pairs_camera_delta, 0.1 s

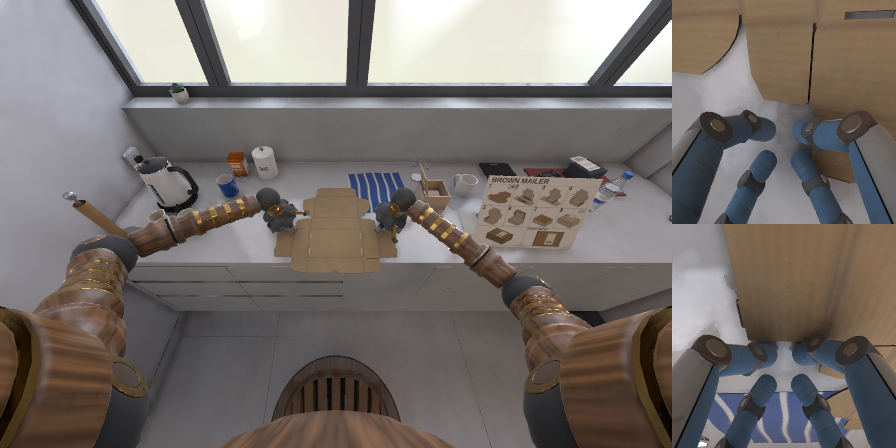R 225 -3 1022, 0 28 96, -70 -68 20, 27, tips 0 -23 178, 25 0 179, 0 24 179, -25 0 179. L -226 -4 1022, 1 28 96, 71 68 -20, 28, tips 0 24 178, 25 0 178, 0 -24 179, -24 -1 179. Base. Head 0 52. Camera 826, 0 -62 -79

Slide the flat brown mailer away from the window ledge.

R: position x=+0 y=+14 z=-10 rotation rx=-0.1 ry=-0.2 rz=-0.3 grip=+7 thumb thumb_x=+0 thumb_y=-6 thumb_z=+3 index index_x=+1 index_y=+0 index_z=+1 middle middle_x=+0 middle_y=+1 middle_z=+0 ring ring_x=+0 ring_y=+0 ring_z=+0 | L: position x=+0 y=+15 z=-11 rotation rx=-0.1 ry=-0.1 rz=+0.1 grip=+7 thumb thumb_x=+0 thumb_y=+7 thumb_z=+3 index index_x=+0 index_y=+0 index_z=+0 middle middle_x=+0 middle_y=+0 middle_z=+0 ring ring_x=-4 ring_y=+1 ring_z=+1 | base forward=+0 left=+0 turn_left=+0.0
